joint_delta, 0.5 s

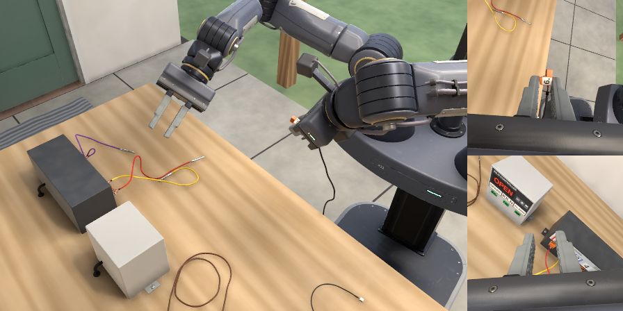R joints 80 56 98 98 85 -44 -15, 592 -409 193, 85 6 -52, 38 -76 53, 25. L joints -21 49 24 52 7 80 130, 490 -151 273, -23 -64 -74, -97 6 25, 14. Torso joints 477. Camera 1014 139 767, -55 -46 -69, -64 77 0

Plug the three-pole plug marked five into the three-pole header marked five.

R476436571555568455352500 L534570526251566694531486
